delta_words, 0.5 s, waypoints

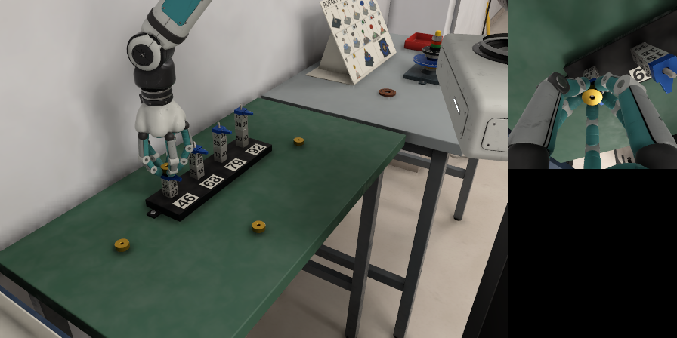R -194 504 833, 0 100 0, 90 1 -43, 25, tips 0 -19 147, 18 -6 148, 12 17 148, -13 18 147, -21 -6 147. Base. Camera 599, -1 53 85, 100 2 0

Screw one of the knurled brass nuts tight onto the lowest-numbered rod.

R right 1 cw 47 close 18t500511493i484506489m489486490r511484491l516505491 B500500500
